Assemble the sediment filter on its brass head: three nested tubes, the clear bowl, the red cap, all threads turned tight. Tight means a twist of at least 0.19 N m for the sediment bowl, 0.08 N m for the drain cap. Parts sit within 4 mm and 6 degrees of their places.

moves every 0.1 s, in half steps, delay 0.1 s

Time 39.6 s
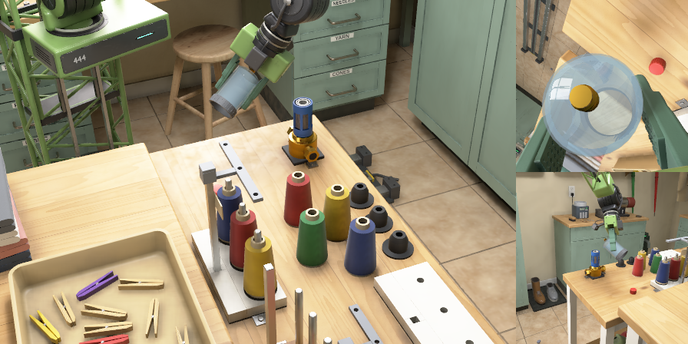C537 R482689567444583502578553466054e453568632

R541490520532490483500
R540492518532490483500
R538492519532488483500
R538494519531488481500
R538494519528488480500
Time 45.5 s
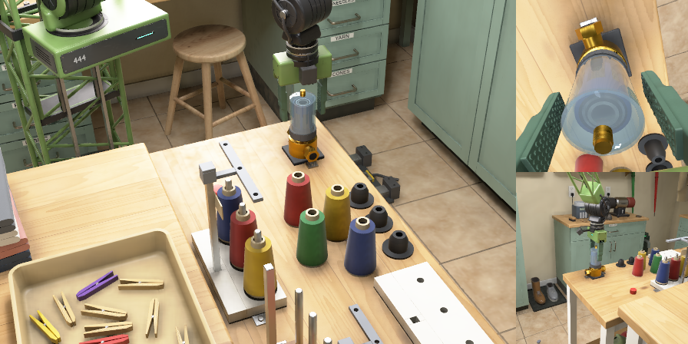C537 R519709579500600500596500529072e457567637

R500500500500500500460
R500500500500500500460
R500500500500500500460
R500500500500500500460
R500500500500500500490
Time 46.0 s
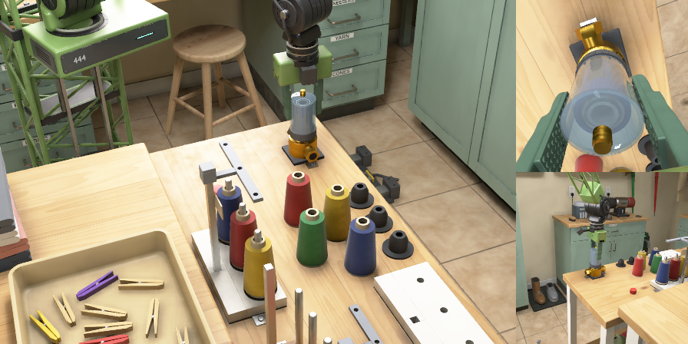C537 R519709579500600500596500529055e457567637

R500500500500500500490
R500500500500506500490
R500500500500534500500
R500500500500566500500
R497500499500580500500
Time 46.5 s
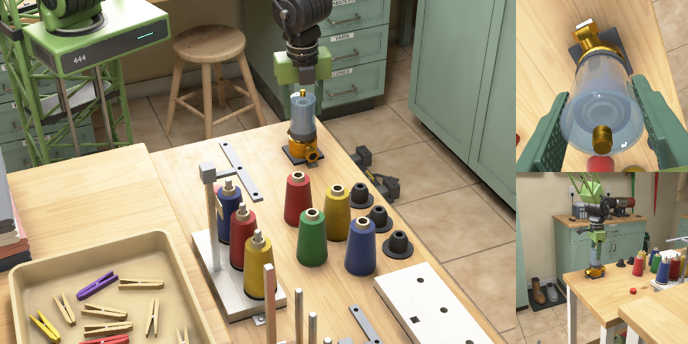C537 R519709579500600500600500504054e457567637

R497500499500582500500
R498500501500582500500
R498500501501582502500
R498500501501582502500
R498500501500582500500
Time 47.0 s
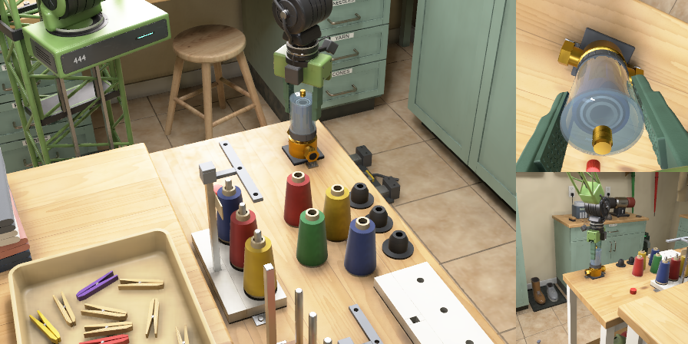C537 R519709579500600500574500433054e457567637

R498500501500584500500
R498500501501584502500
R498500501500582500500
R498500501500582500500
R498500501500582500500
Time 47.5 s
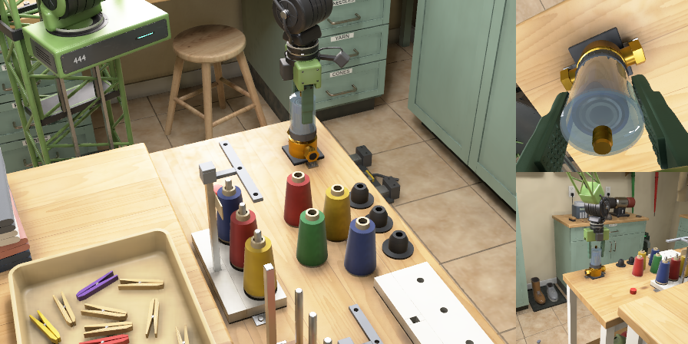C537 R519709579500600500506500400054e457567637

R498500501500582500500
R498500501500584500500
R498500501500584500500
R498500501500582500500
R498500501500582500500
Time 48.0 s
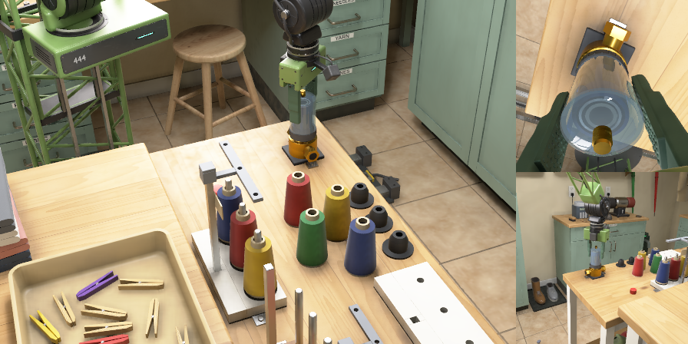C537 R519709579500600500434500425054e457567637

R498500501500582500500
R498500501500582500500
R498500501500582500500
R499500503500584500500
R499500503500584500500
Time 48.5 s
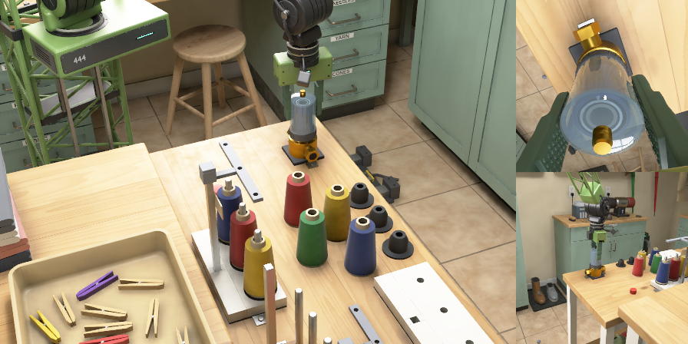C537 R519710579500600500400500493054e457567637

R499500503500582500500
R498500501500582500500
R498500501500582500500
R499500503500582500500
R501500502500582500500
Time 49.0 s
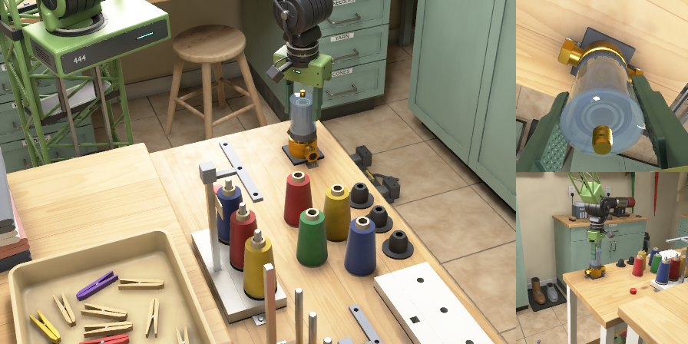C537 R519710579500600500419500558054e457567637

R501500502500584500500
R500500500500584500500
R500500500500582500500
R500500500500582500500
R500500500500582500500
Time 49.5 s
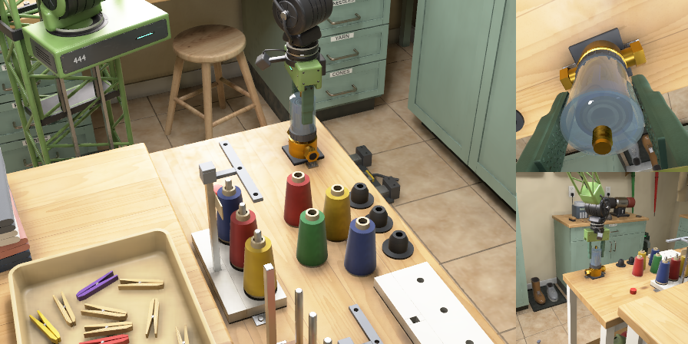C537 R519710579500600500491500600054e457567637

R500500500500582500500
R500500500500576500500
R500500500500564500500
R500500500500544500500
R500500500500520500500
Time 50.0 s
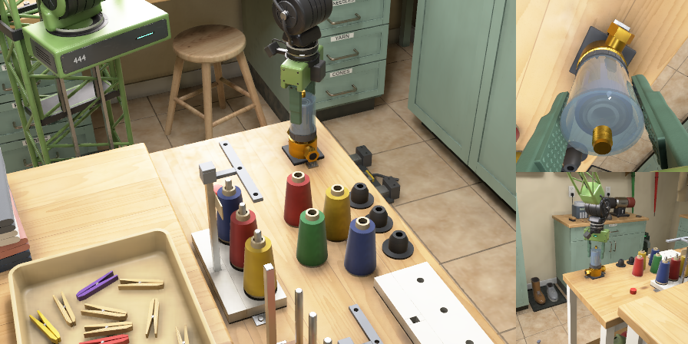C537 R519710579500600500551500586054e457567637

hold
hold
R500500500500500500510
hold
hold
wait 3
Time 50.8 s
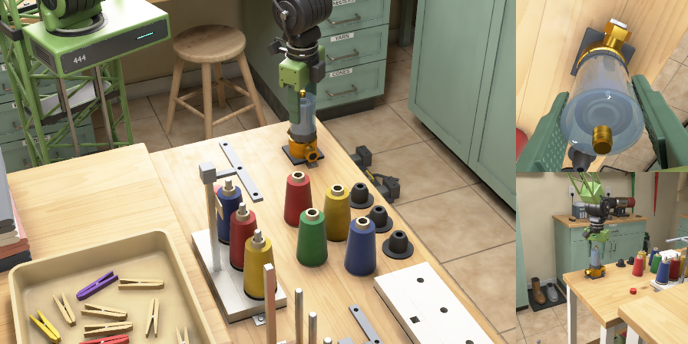C537 R519710579500600500553500585063e457567637

hold
hold
R500500500500494500500
R500500500500466500500
R500500500500436500500
R500500500500422500500
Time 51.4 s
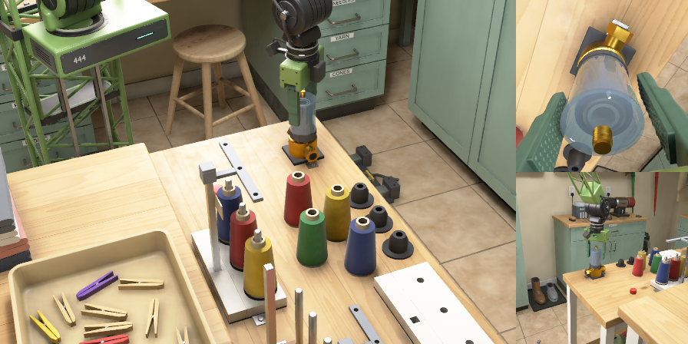C537 R519710579500600500537500593065e457567637

R500500500500418500500
R500500500500418500500
R500500500500418500500
R500500500500418500500
R500500500500418500500
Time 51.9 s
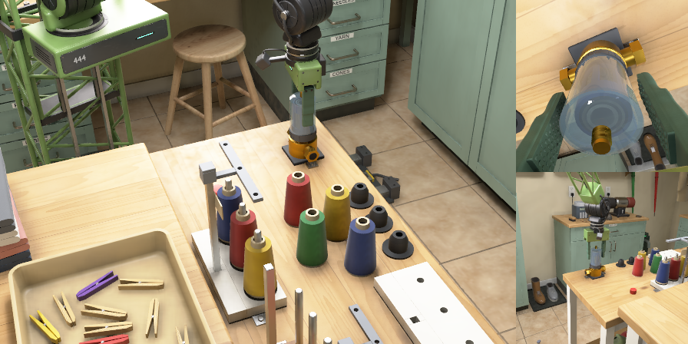C537 R519710579500600500469500595065e458567637

R500500500500418500500
R500500500500418500500
R500500500500418500500
R500500500500418500500
R500500500500418500500
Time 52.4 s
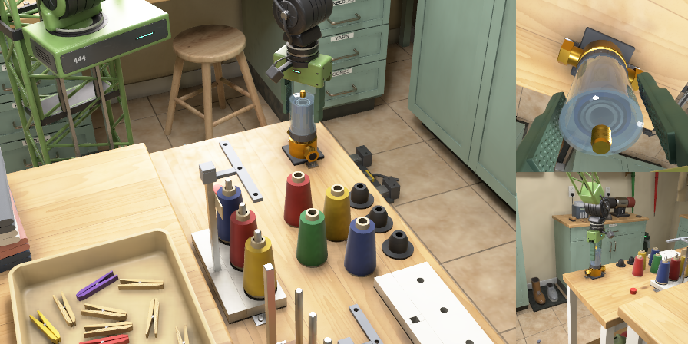C537 R519710579500600500412500547065e458567637

R500500500500418500500
R500500500500420500500
R500500500500420500500
R500500500500418500500
R500500500500418500500
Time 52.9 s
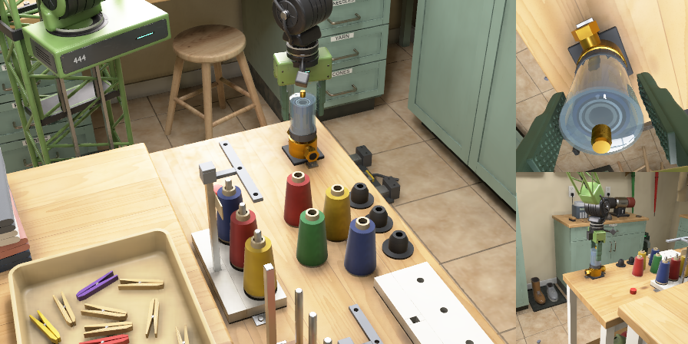C537 R519710579500600500406500465065e457567637

R500500500500418500500
R500500500500418500500
R500500500500418500500
R500500500500418500500
R500500500500418500500
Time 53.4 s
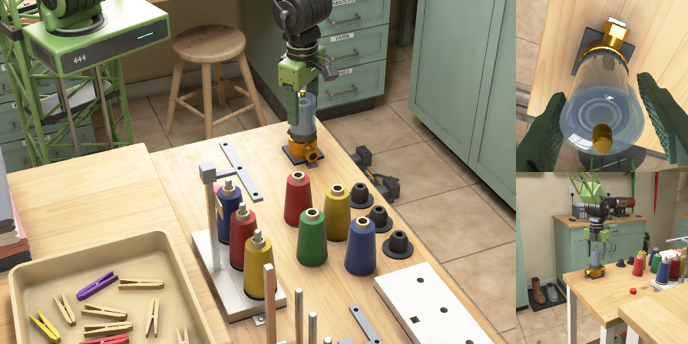C537 R519710579500600500458500409065e457567637

R500500500500418500500
R500500500500418500500
R500500500500418500500
R500500500500418500500
R500500500500420500500
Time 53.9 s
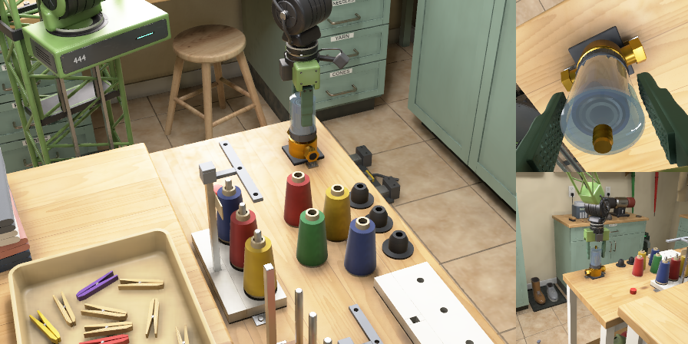C537 R519710579500600500533500406065e457567637

R500500500500420500500
R500500500500418500500
R500500500498418501500
R500500500498418501500
R500500500500418500500
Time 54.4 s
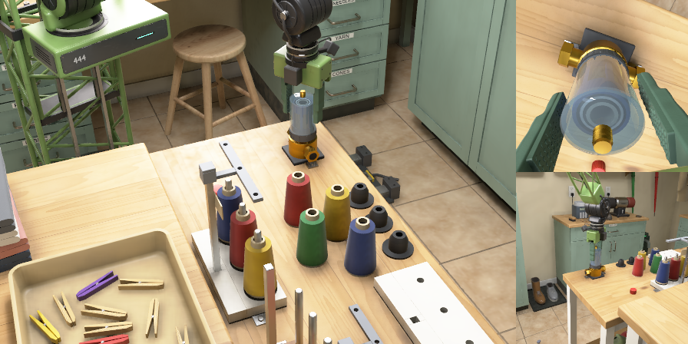C537 R519710579500600500589500455065e458567637

R499500498500418500500
R500500500500418500500
R501500502500418500500
R500500500500422500500
R500500500500432500500
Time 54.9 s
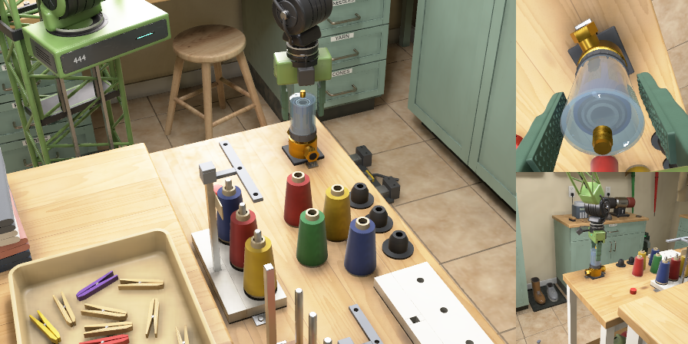C537 R519710579500600500596500530065e457567637

R500500500500450500500
R500500500500474500500
hold
hold
R500500500500500500460
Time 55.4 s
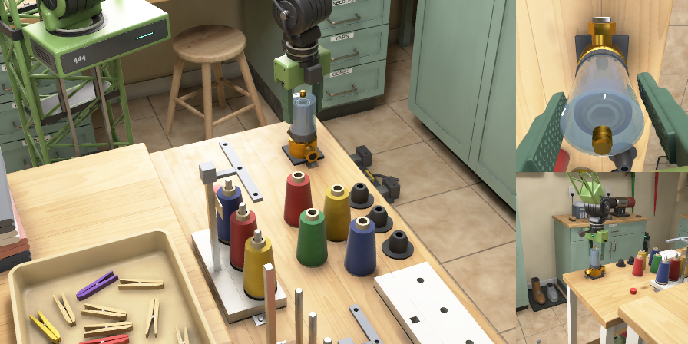C537 R519710579500600500582500557065e457567637

R500500500500500500460
R500500500500500500460
R500500500500500500490
R500500500500510500490
R500500500500542500490
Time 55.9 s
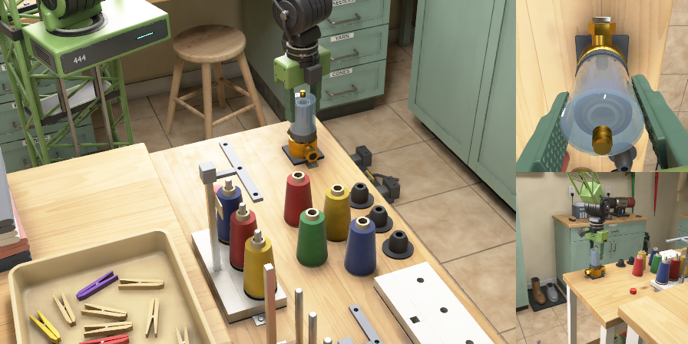C537 R519710579500600500582500557054e457567637

R500500500500570500500
R500500500500580500500
R500500500500582500500
R500500500500582500500
R498500501500582500500
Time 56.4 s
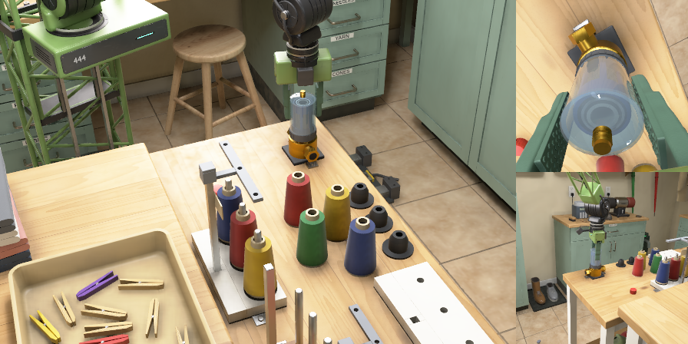C537 R519710579500600500600500494054e458567637

R498500501500582500500
R498500501500582500500
R498500501500582500500
R498500501500582500500
R498500501500582500500
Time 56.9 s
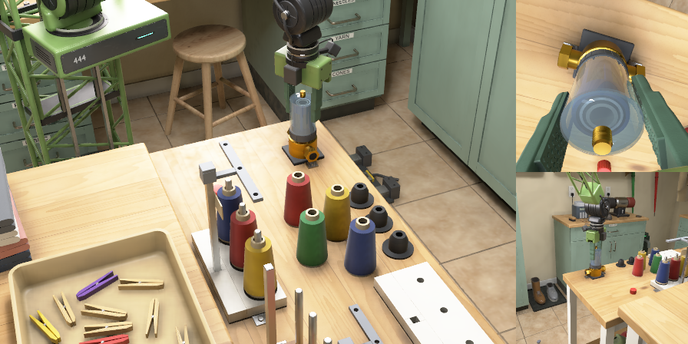C537 R519710579500600500567500426054e458567637

R498500501500582500500
R498500501500582500500
R498500501500582500500
R498500501500582500500
R498500501500582500500
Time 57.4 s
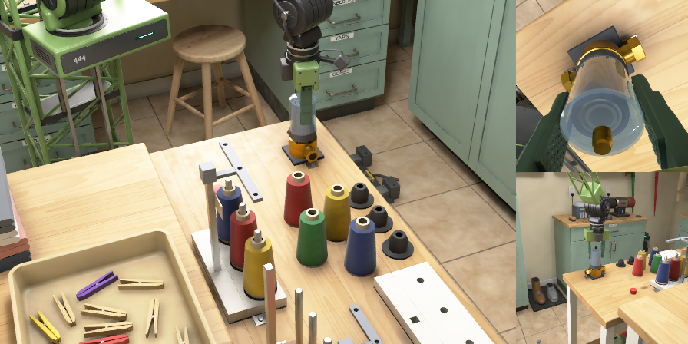C537 R519710579500600500497500400054e458568637

R498500501500582500500
R498500501500582500500
R498500501500582500500
R498500501500582500500
R498500501500582500500
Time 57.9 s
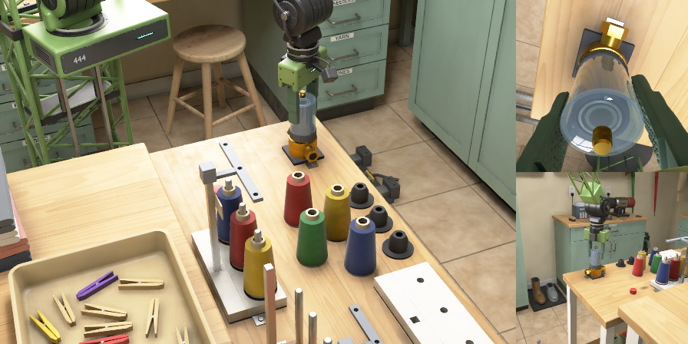C537 R519710579500600500428500430054e458568637

R498500501500582500500
R498500501500582500500
R498500501500582500500
R498500501500582500500
R499500503500582500500
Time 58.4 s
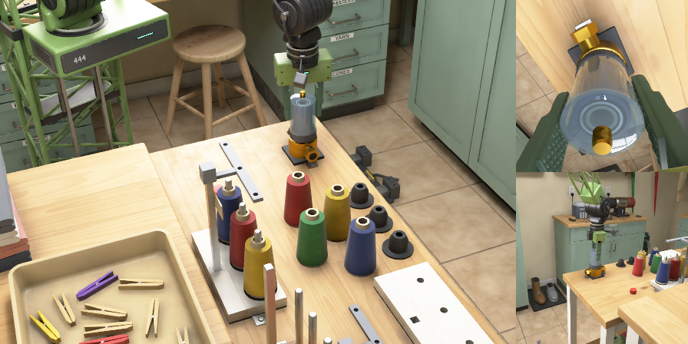C537 R519710579500600500400500500054e458568637

R499500503500582500500
R498500501500582500500
R498500501500582500500
R498500501500582500500
R499500503500582500500
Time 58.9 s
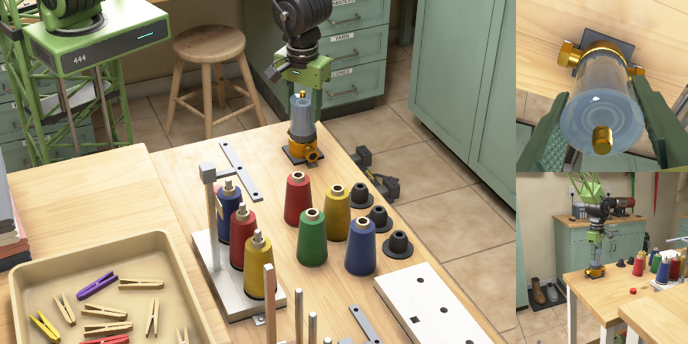C537 R519710579500600500428500570054e457567637

R501500502500582500500
R500500500500582500500
R500500500500582500500
R500500500500582500500
R500500500500582500500
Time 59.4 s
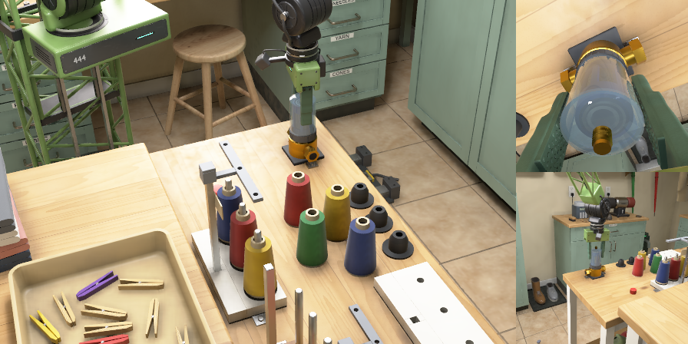C537 R519710579500600500497500600054e458567637

R500500500500578500500
R500500500500566500500
R500500500500546500500
R500500500500522500500
hold
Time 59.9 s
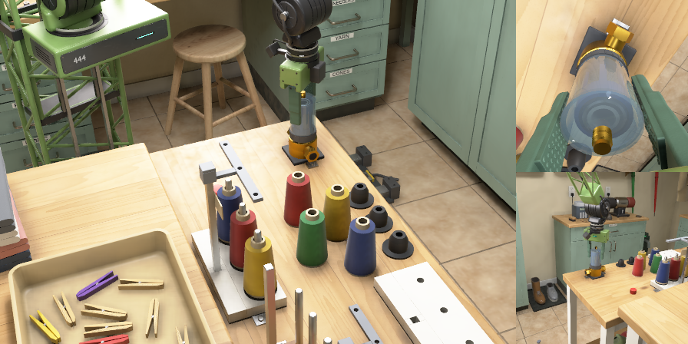C537 R519710579500600500551500586054e458567637

hold
R500500500500500500511
hold
hold
hold
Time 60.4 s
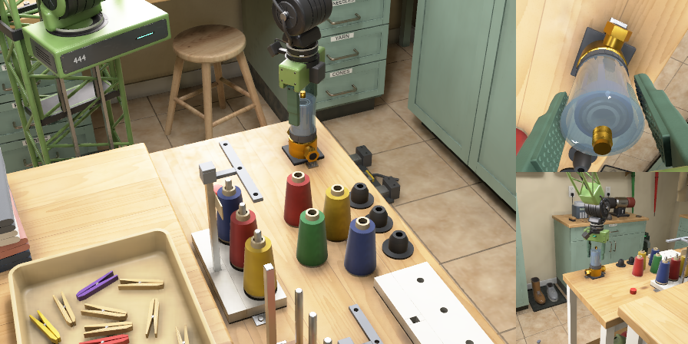C537 R519710579500600500553500585065e458567637

R500500500500496500500
R500500500500470500500
R500500500500438500500
R500500500500420500500
R500500500500418500500
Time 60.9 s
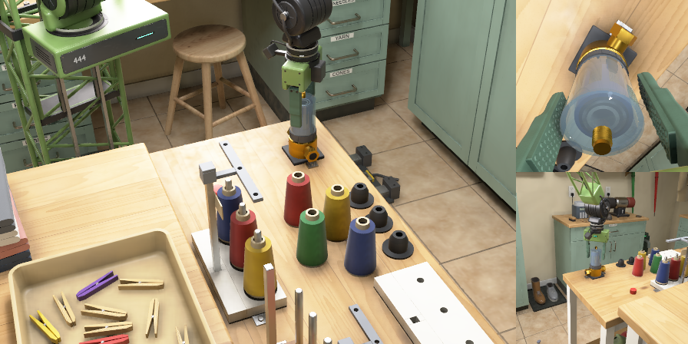C537 R519710579500600500525500597065e458567637

R500500500500418500500
R500500500500418500500
R500500500500418500500
R500500500500418500500
R500500500500418500500
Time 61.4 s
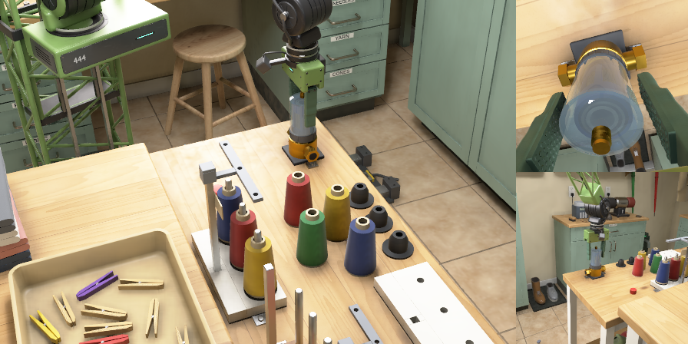C537 R519710579500600500450500587065e458567637

R500500500500418500500
R500500500500418500500
R500498500500418500500
R500498500500418500500
R500500500500418500500
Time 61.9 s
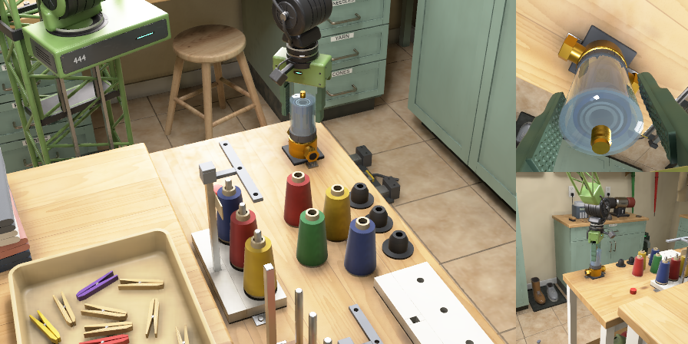C537 R519710579500600500404500527065e457567637

R500502500500418500500
R500500500500418500500
R500500500500418500500
R500500500500420500500
R500500500500420500500
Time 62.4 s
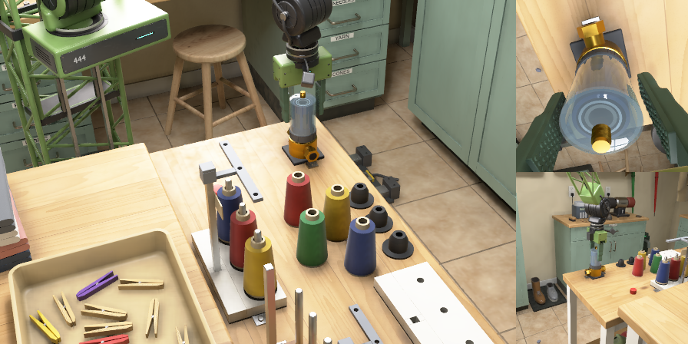C537 R519710579500600500409500459065e458567637

R498500501500418500500
R500500500500418500500
R500500500500418500500
R500500500500418500500
R500500500500418500500
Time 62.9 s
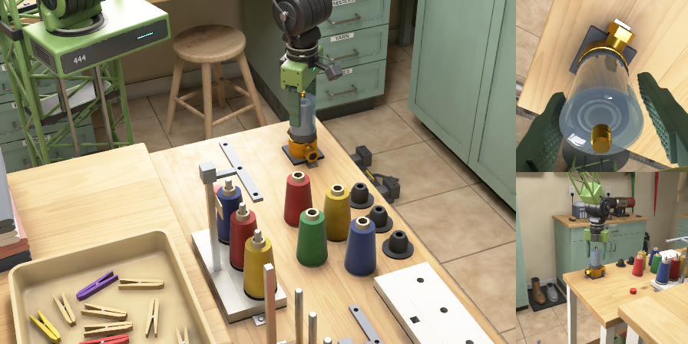C537 R519710579500600500470500405065e457567637

R500500500500418500500
R500500500500418500500
R500500500500418500500
R500500500500418500500
R500500500500418500500
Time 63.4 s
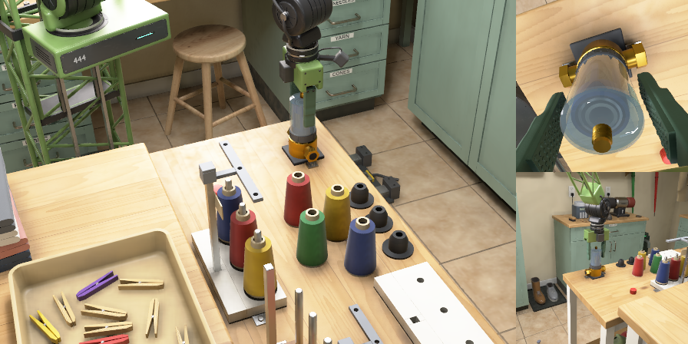C537 R519710579500600501545501411065e458568637

R500500500500418500500
R500500500500418500500
R500500500500418500500
R500500500500418500500
R500500500499418498500
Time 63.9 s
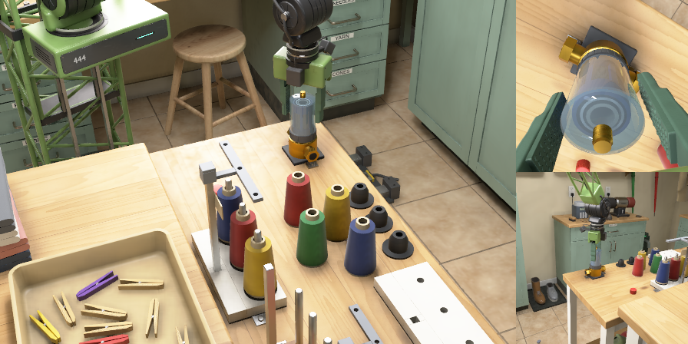C537 R519710579499600500595501468065e458568637

R500500500499418498500
R500500500500418500500
R500500500500422500500
R500500500500432500500
R500498500500446500500
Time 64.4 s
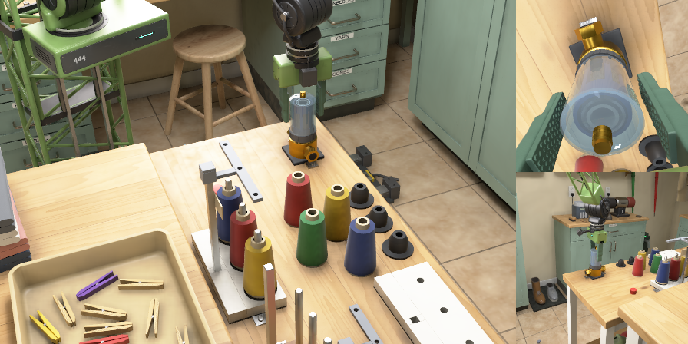C537 R519710579500600500591500541065e457567637

R500500500500470500500
hold
hold
R500500500500500500460
R500500500500500500460
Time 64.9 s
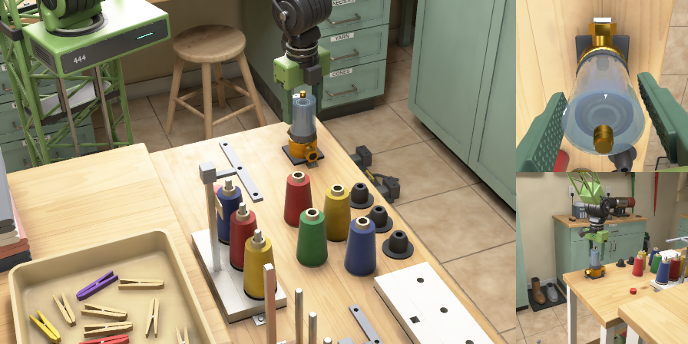C537 R519710579500600500582500558065e457567637

R500500500500502500460
R500500500500502500460
R500500500500508500490
R500500500500538500490
R500500500500566500490
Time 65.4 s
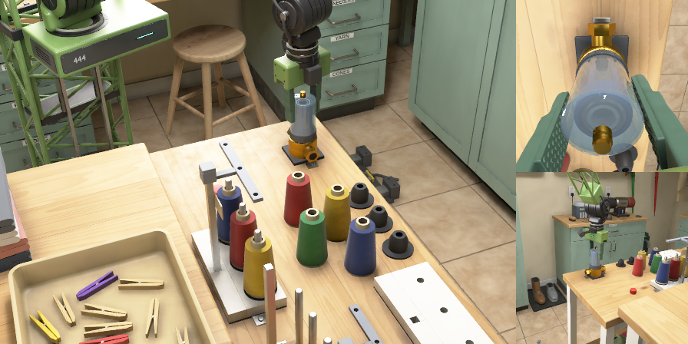C537 R519710579500600500585500552054e458567637

R499500498500580500500
R499500498500582500500
R499500498500582500500
R499500498500582500500
R499500498500582500500
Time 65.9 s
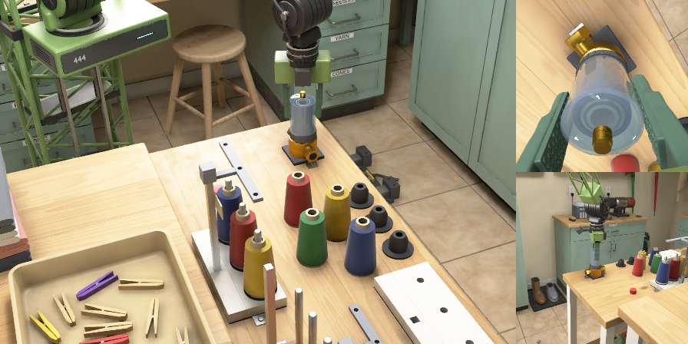C537 R519710579500600500598500481054e458567637

R497500499500582500500
R497500499500582500500
R497500499500582500500
R497500499500582500500
R497500499500582500500
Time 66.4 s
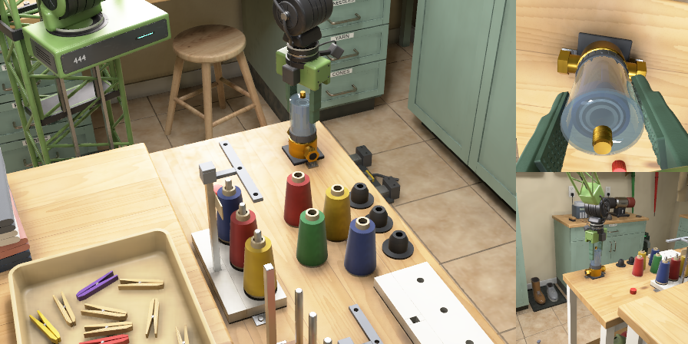C537 R519710579500600500557500418054e458568637

R497500499500582500500
R497500499500582500500
R496500502500582500500
R496500502500582500500
R496500502500582500500
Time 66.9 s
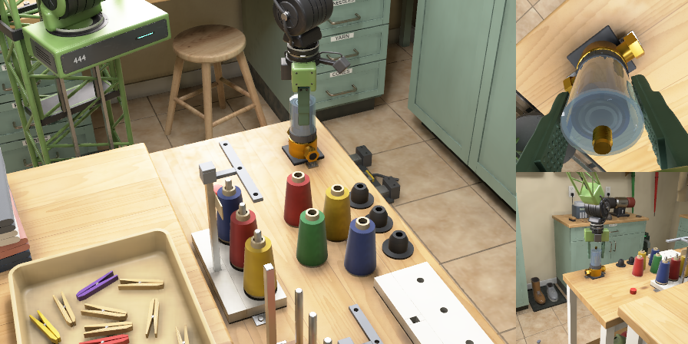C537 R519710579500600500484500401054e458568637

R496500502500582500500
R496500502500582500500
R496500502500582500500
R496500502500582500500
R496500502500582500500
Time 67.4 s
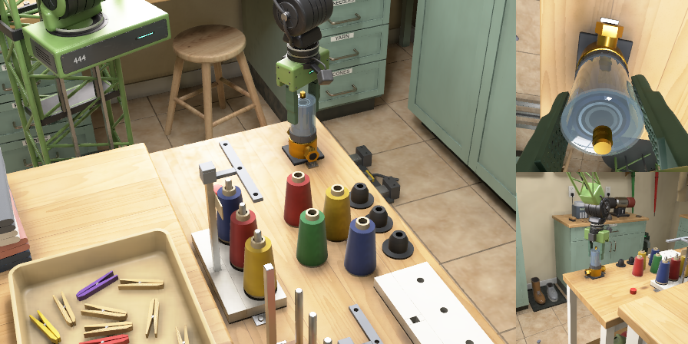C537 R519710579500600500420500441054e458568637

R497500503500582500500
R499500503500582500500
R499500503500582500500
R499500503500582500500
R499500503500582500500
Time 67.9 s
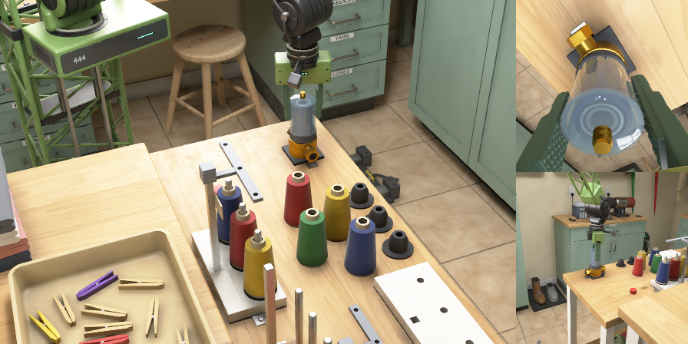C537 R519710579500600500400500506054e458568637

R499500503500582500500
R499500503500582500500
R499500503500582500500
R501500502500582500500
R501500502500582500500
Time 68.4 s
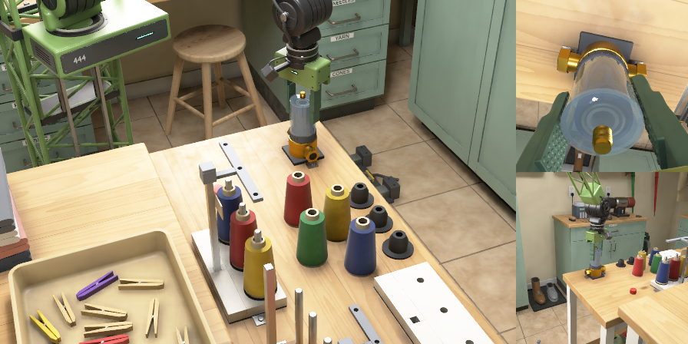C537 R519710579500600500438500579054e458568637

R501500502500582500500
R501500502500582500500
R501500502500582500500
R501500502500582500500
R500500500500578500500
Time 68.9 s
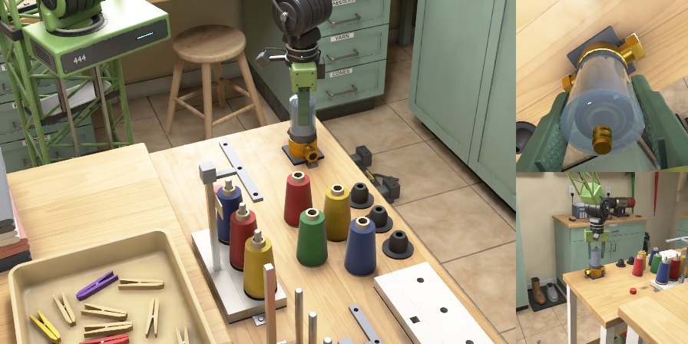C537 R519710579500600500511500599054e458568637

R500500500500568500500
R500500500500550500500
R500500500500524500500
hold
hold
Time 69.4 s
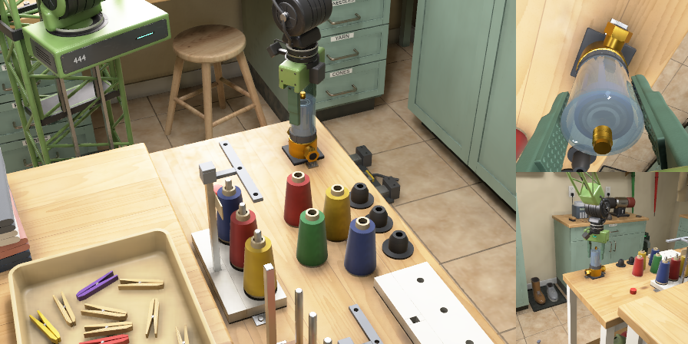C537 R519711579500600500553500585054e458568637

R500500500500500500511
hold
hold
hold
R500500500500488500500
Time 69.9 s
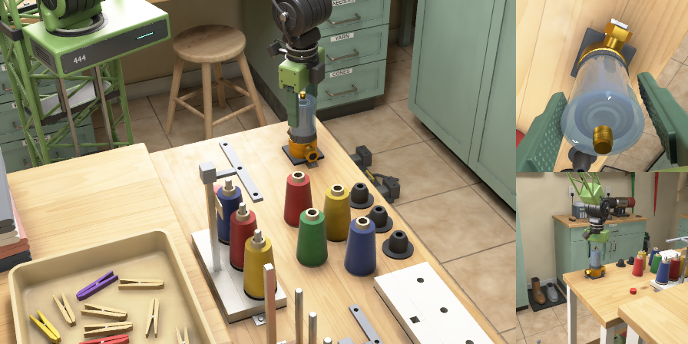C537 R519711579500600500553500585065e458568637

R500500500500458500500
R500500500500430500500
R500500500500420500500
R500500500500420500500
R500500500500420500500
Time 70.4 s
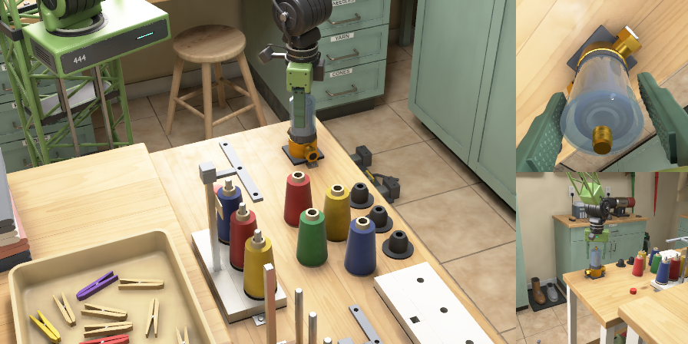C537 R519711579500600500504500600065e458568637

R500500500500420500500
R500500500500420500500
R500500500500420500500
R500500500500420500500
R500500500500420500500
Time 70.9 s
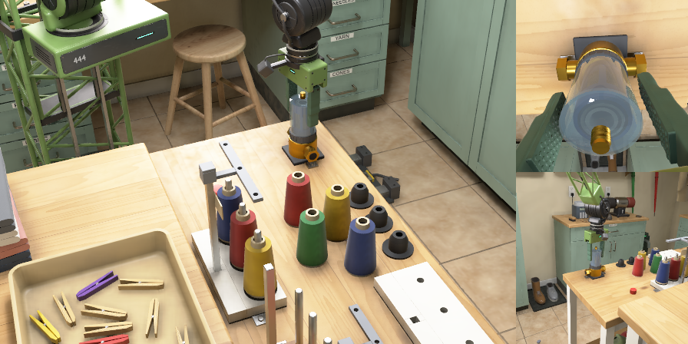C537 R519711579500600500434500576065e458568637

R500500500500420500500
R500500500500420500500
R500500500500420500500
R500500500500420500500
R500500500500420500500
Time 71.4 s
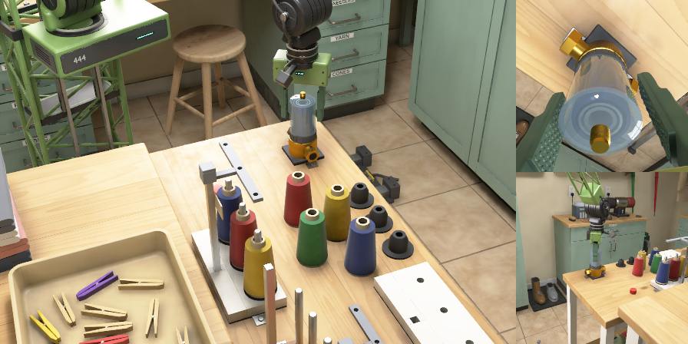C537 R519711579500600500401500510065e458568637

R500500500500420500500
R500500500500420500500
R500500500500420500500
R500500500500420500500
R500500500500420500500
